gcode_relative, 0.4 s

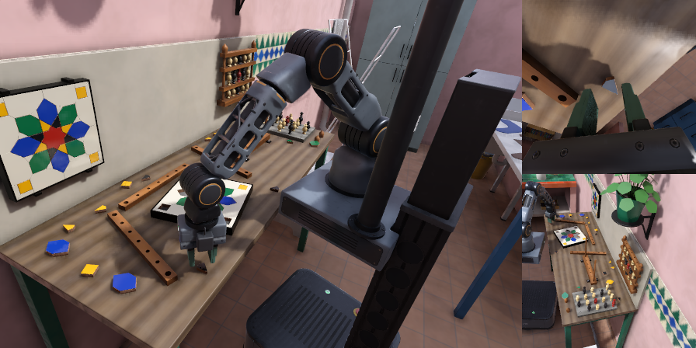R 187 473 47, 0 1 -100, -51 -86 -1, 35. Base. Camera -200 799 561, 52 -69 -50, -76 -64 10

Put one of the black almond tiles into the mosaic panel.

G91 G1 X-0.3 Y0.2 Z-21.5 A0.0 B0.0 C2.5 S34.7
